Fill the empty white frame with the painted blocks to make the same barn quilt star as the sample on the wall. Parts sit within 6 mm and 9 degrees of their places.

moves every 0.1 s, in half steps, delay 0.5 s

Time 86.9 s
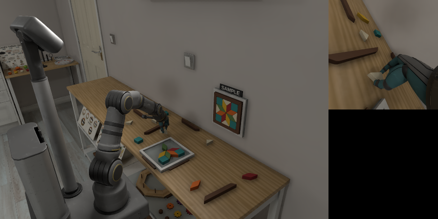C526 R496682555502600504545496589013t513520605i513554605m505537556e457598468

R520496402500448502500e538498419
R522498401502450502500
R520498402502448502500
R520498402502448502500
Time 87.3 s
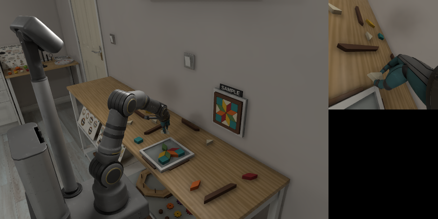C526 R498677545502600503527496596013t513520605i513554605m505537556e462594457

R520498402500448502500
R520500400500450502500
R522500401500450502500
R520500404500450500500
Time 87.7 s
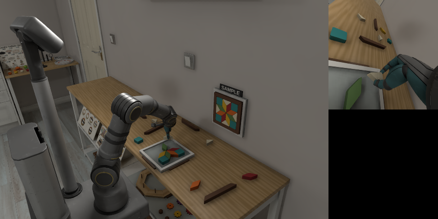C526 R502677528501600504499496600013t513520605i513554605m505537556e469593444

R520500410498454500500
R516504424498462500500
R513508442498472502500
R509512462498482502500
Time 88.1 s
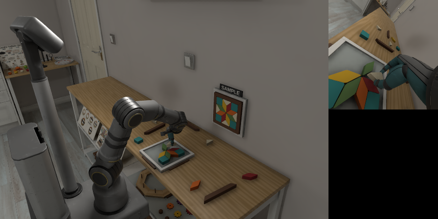C526 R505676512499600504470496595013t513520605i513554605m505537556e471593435

R504516480498490502500
R502514492
R500510498
hold
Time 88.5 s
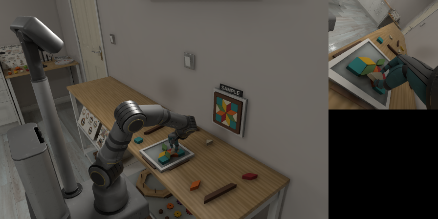C526 R508677498499600504447496585013t513520605i513554605m505537556e473595430

R500502500
hold
hold
hold
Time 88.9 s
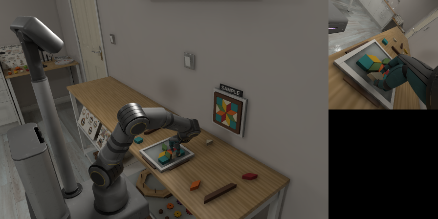C526 R509679495498600503442496581013t513520605i513554605m505537556e476596428

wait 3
R500512500498498498500
R500524500496496498500
R500530500
R502528502
R502520500
R502512500
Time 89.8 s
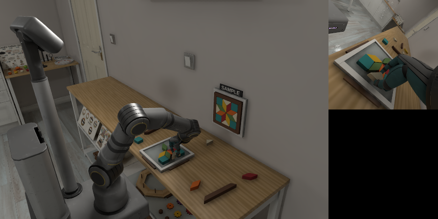C526 R509680495498600503442496581013t513520605i513554605m505537556e476596428

R500506500
hold
hold
hold
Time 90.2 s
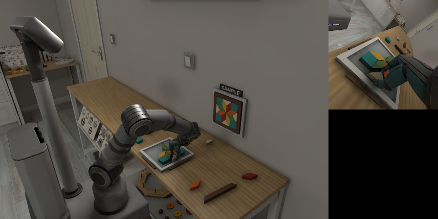C526 R509684495499600501441498580013t513520605i513554605m505537556e478598429

hold
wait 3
R500502502t500504499i501497499
Rt499500500i500499500
R500502500506500502500t500499500i500501500
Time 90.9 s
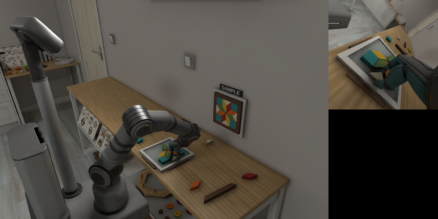C526 R509685495499600501441498580013t513520605i513554605m505537556e479598429

R502500498512500506500t500498500i500502500
R502498494520500512500t500498500i500502500
R504496494526500519500t500497500i500503500
R502496494530500521500t500496500
R500496498528500521500t501496500i500502500
R496498506520500514500t501496500
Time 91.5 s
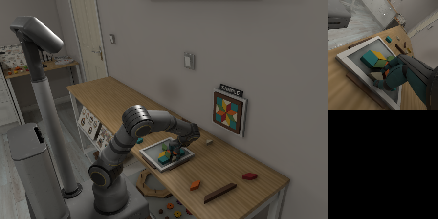C526 R509685495498600503441497580015t513519605i513555605m505537556e479598429

R490500514t501496500
R486502520
R486504520
R490504516t501501501
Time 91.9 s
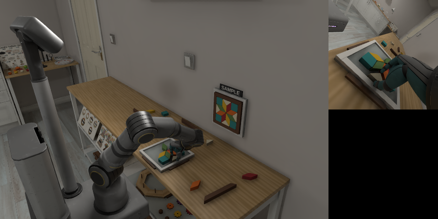C526 R508684495489598516442480579018t513517604i513558605m505537556e483602424

Rt500504500i500502500m500500502
R498500504t500505500m500500504
Rm500500505
Rm500500504
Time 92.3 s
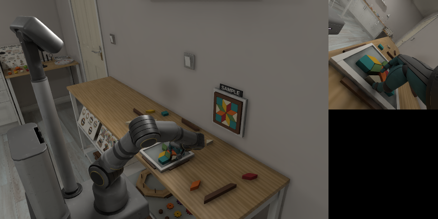C526 R507684497484596522442473577023t513512604i513559605m505537556e485604422

Rm500500503
hold
hold
R502496498t499497500i500504500
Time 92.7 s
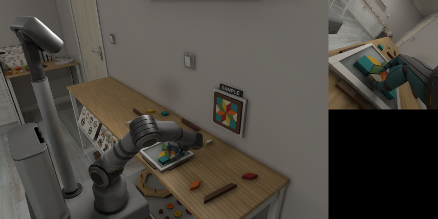C526 R506684498484596522443473577020t513516605i513561605m505537558e485604422

R504490494
R504484494i500503500
R504476496
R504470496t500499500
R508464490
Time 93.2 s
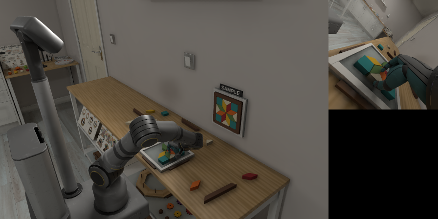C526 R505684499484596522443472577019t513517604i513561605m505537562e485604422

R521470474498502498500
R533478459496502498500
R549490439494504496500
R562496421492504496500
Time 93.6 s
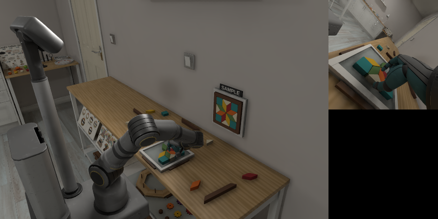C526 R506682498484596522443472577024t513514604i513565605m505537562e484603422

R574498408490506494500
R580500400488506494500
R582500396488506494500
R583500394488506494500
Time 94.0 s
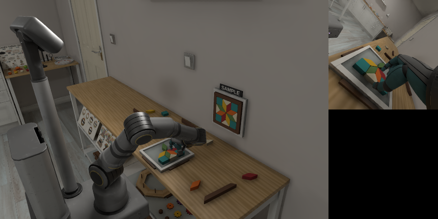C526 R510677493485597521443474578024t513514604i513565605m505537562e481601421

R583500394488506494500
R582500396488506492500
R582500396488504492500
R582500398488504494500
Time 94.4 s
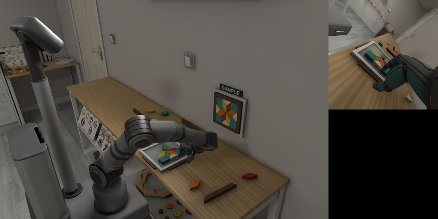C526 R522677478489598517445480581024t513514604i513565605m505537562e481602418

R576500402490504494500
R570502412490506496500
R554508431492504496500
R539516453494504496500
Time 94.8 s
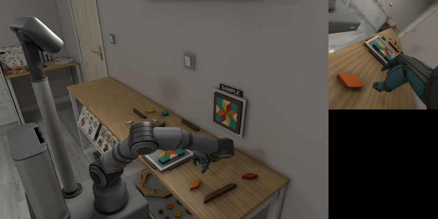C526 R536677461493599511447487584024t513514604i513565605m505537562e485606415

R523520475
R510518488
R504514498498500500500
hold
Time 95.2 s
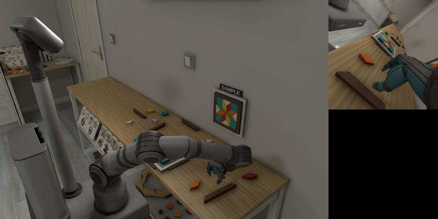C526 R549677444497600506449494586024t513514604i513565605m505537562e490613413

hold
R500500500
hold
hold
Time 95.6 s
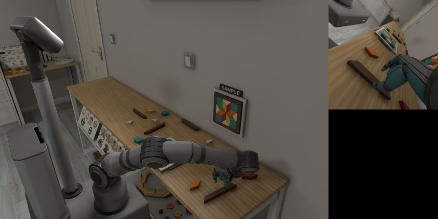C526 R553680439498600504450496587024t513514604i513565605m505537562e493617412

hold
R498512502t500505500i500495500
R498526502500498498500
R498534500t500505500i500494500
R500534500t500505500i500494500
R500526500t500504500i500494500
R500518502t500504500i500494500
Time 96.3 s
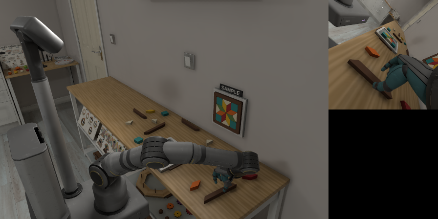C526 R553681439498600503450496587024t513514604i513565605m505537562e494618412

Rt500504500i500494500
Rt500504500i501494500
Rt500505500
Rt500503499i501496498
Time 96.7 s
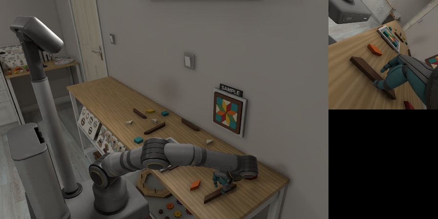C526 R553685439499600503449497586016t513519605i513558606m505537562e494619411

Rt501507498i501492497m500500498
Rt501508498i501491497m500500497
Rt501509498
Rm500500497
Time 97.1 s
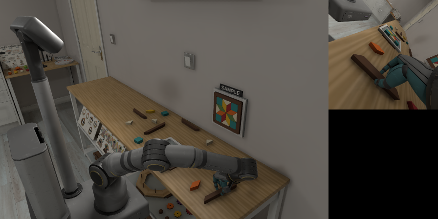C526 R553687440499600503449497586009t513523605i513552606m505537562e495620411

R500494500
R500486500m500500497
R498476502
R496466506
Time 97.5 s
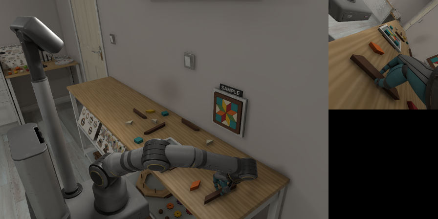C526 R553687440499600503449497586008t513524605i513551605m505537560e495620411

R486460518m500500498
R473458535500498500500
R455462557
R440468579500496500500m500500498
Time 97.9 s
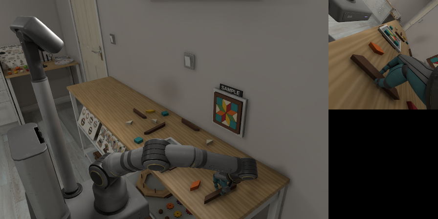C526 R553687440499600503449497586008t513524605i513551605m506537557e494619411

R426478594500496502500
R415488606500494502500
R411496612500494502500
R409498614500494500500
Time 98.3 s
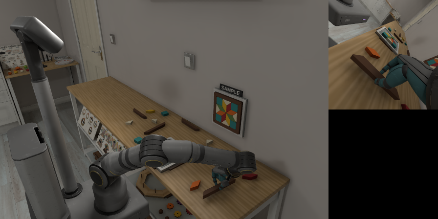C526 R551681442499600503449497586008t513524605i513551605m506537555e492615412

R409500614500494500500
R409498614502494500500e467468531
R413500610502494500500
R420498602
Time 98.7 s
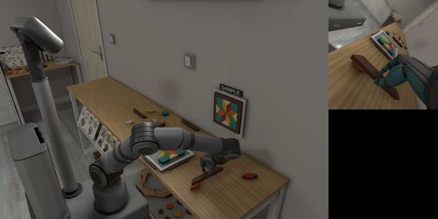C526 R539677456499600503447497585008t513524605i513551605m506537553e485606416

R432502586500496502500
R448504565
R469510541
R486514520502498500500
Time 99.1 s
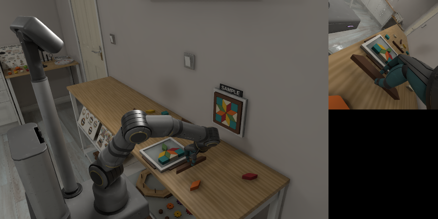C526 R524677475499600502444497583008t513524605i513551605m506537553e478599422

R496514508
hold
hold
hold
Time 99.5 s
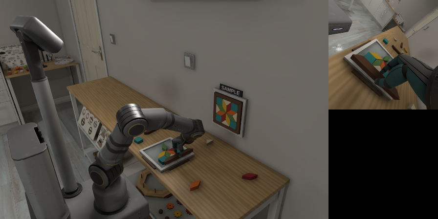C526 R511677490498600502442497581008t513524605i513551605m506537553e475596427

hold
hold
R500500500
hold
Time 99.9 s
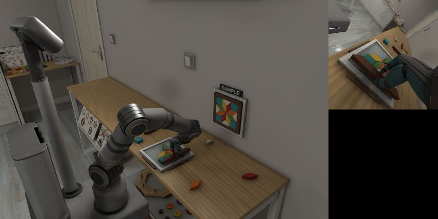C526 R509679493498600503441497581008t513524605i513551605m506537553e476596427

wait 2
R502504500498500500500
R502506500496500500500
R502512500
R502514500
R500514500
R500512500
R498508504
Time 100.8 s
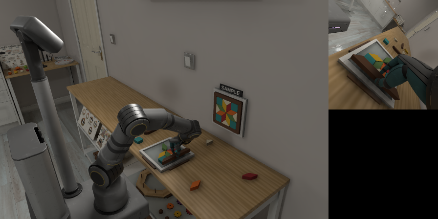C526 R509680493499600503441497581008t513524605i513551605m506537553e476596427

R496504506
R496502506
R498502504
hold
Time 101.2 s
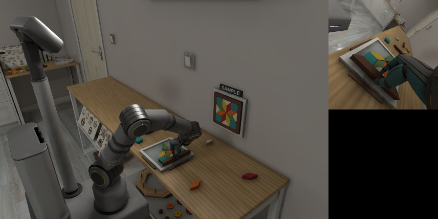C526 R510682493498600502441498581008t513524605i513551605m506537553e477597428

hold
hold
R500500500t501507498i501494498m500501500
R500502500t500502499i500498499m500501500
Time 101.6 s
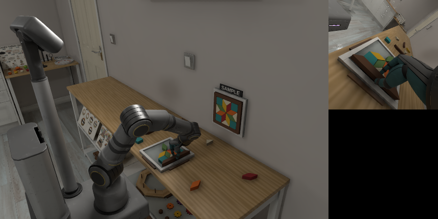C526 R509683494499600502441498581008t513524605i513551605m506537553e478597428

R500500500t500499500i500501500m500499500
R500498500t500499500i500501500m500499500
R500488500t500498500i500502500
R500480500t500498500i500503500
R500474500t500495500i500507500m500500501
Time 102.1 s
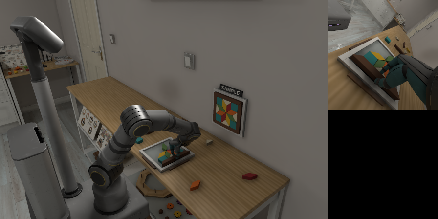C526 R509683494499600502441498581008t513524605i513551605m506537553e478598428

R502474498t500495500i500508500m500500505
R502480498t500497500m500500507
Rm500499506
Rm500500504
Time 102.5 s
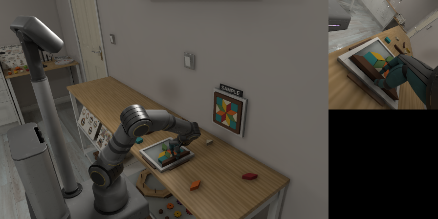C526 R509682494499600502441498581011t513522605i513553605m506537553e478597428

Rm500500503
hold
hold
R514492494500506498500t500495500i500505500
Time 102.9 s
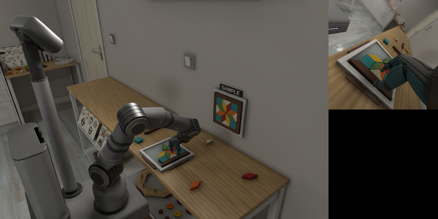C526 R509679494499600502441498581019t513517605i513561605m506536558e476596428

R530486489500512498500t500493500i500508500
R557486477502520496500
R581492466504528494500
R605498456504536492500t500498500
R621500449504542492500
R629500447504546492500
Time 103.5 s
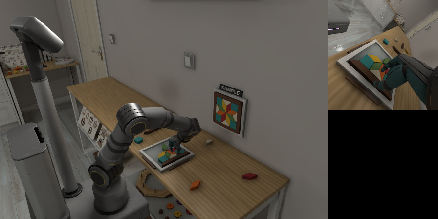C526 R509678494499600502442498581020t513516605i513562605m506536562e475596428

R633502445504548490500
R633500445502548488500
R633500445502548488500
R633500445500548488500
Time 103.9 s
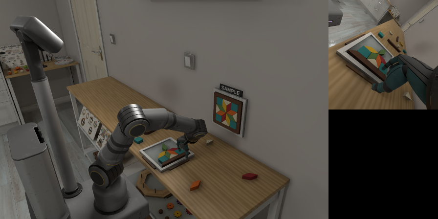C526 R521676489502600503454498589030t513510605i513569605m506536562e476597426

R635500445500548488500
R633500445500548488500
R633500447500548488500
R625500451498544490500
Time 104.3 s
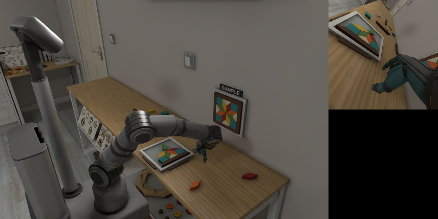C526 R543677480508600504479497598030t513510605i513569605m506536562e482601423

R613502457498540490500
R589510466498532492500
R563516475498522492500
R536520487498512496500
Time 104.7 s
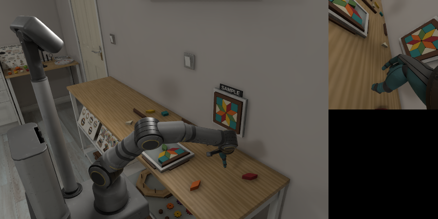C526 R566676471514599502506497600030t513510605i513569605m506536562e489607422

R516518494
R506514500500502498500
hold
hold
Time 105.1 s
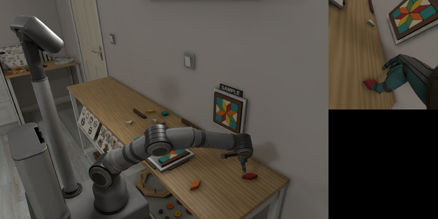C526 R585677464519598497529497596030t513510605i513569605m506536562e496615424

hold
hold
hold
hold
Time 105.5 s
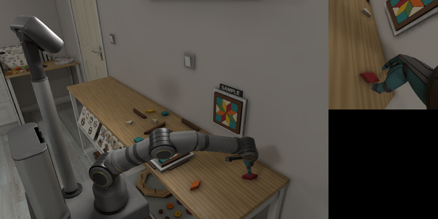C526 R590680462520598496534497594030t513510605i513569605m506536562e498619425

R498514500t500505500i499495500
R496528500
R496538500t500505500i500495500
R498536502t500504500i500495500
R500526502t500504500i500495500
R500518500t500504500i500495500
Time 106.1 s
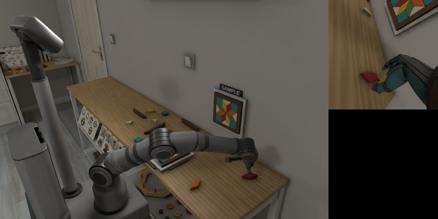C526 R590681462521598496534497594030t513510605i513569605m506536562e498619425

R500508500t500505500i500495500
Rt500505500i500495500
Rt500505500i500495500
Rt500502499i500498499
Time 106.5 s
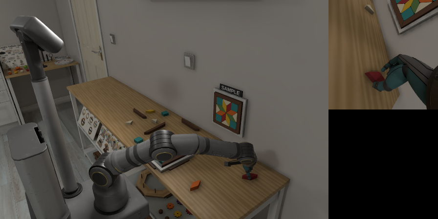C526 R589686462521598496534497594021t513516605i512562605m506536562e499620424

Rt500506498i501494498m500500499
Rm500500497
Rt500507499i501494499
Rm500500497
R500494500m500500497
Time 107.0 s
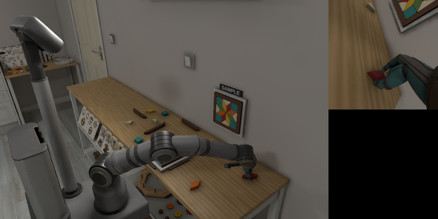C526 R589688462521598496534497594014t513520605i512557606m506536562e499621424

R500486500
R498476500
R494466498500498500500t501506499m500500498
R484460490
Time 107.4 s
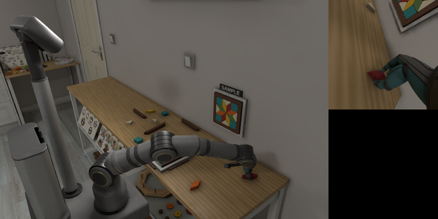C526 R589688462521598496534497594013t513521604i513557605m506536560e499621424

R468458481500496500500
R447460469500494502500
R427464458500492502500
R409472450500490502500
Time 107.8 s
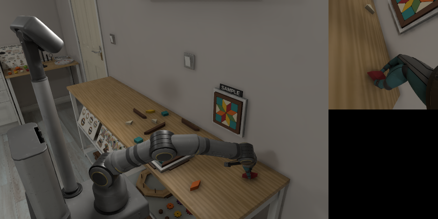C526 R589686462521598496534497594013t513521605i513557605m506536557e499620424

R399480444500490500500
R393486441500488500500
R391488439500488502500
R391492439500488502500
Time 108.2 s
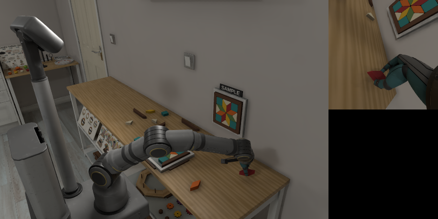C526 R583679458521598496532497595013t513521605i513557605m506536556e495614422

R391496439500488502500
R397498442500488502500
R407500448500488502500
R425500458
